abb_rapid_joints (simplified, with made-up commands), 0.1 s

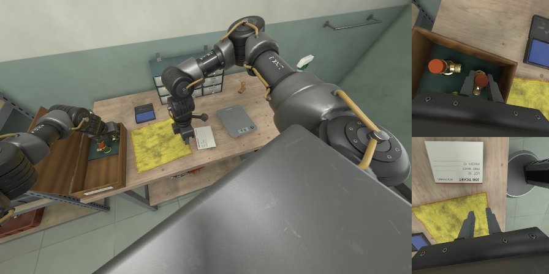R joints 92 28 -109 115 -70 -5 96, 454 -177 1009, 1 5 -100, -98 19 0, 25. L joints 79 2 -108 40 -47 -5 -62, 744 96 940, 41 -10 -91, -24 -97 1, 25. Torso joints 874. Base. Camera 108 -42 1558, 46 -33 -83, -59 -81 0
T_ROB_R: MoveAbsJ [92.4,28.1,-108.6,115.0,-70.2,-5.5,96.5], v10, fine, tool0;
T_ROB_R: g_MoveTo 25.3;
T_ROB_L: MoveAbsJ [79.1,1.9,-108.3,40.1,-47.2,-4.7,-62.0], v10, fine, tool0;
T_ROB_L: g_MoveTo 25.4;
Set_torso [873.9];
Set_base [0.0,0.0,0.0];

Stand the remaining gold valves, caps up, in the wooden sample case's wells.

T_ROB_R: MoveAbsJ [91.6,28.1,-108.9,114.5,-69.8,-6.3,95.9], v40, fine, tool0;
T_ROB_L: MoveAbsJ [79.0,1.8,-108.4,39.8,-47.2,-4.5,-62.1], v20, fine, tool0;
T_ROB_L: g_MoveTo 38.4;
